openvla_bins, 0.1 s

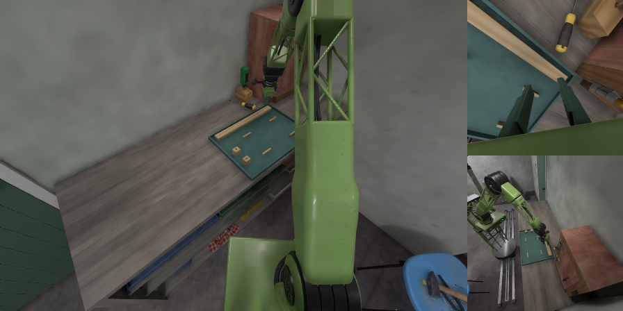R 183 -324 1089, -2 41 91, -4 -91 41, 45. Base. Camera 785, 0 -62 -78

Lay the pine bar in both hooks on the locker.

120 133 126 127 130 114 109 128 128 128
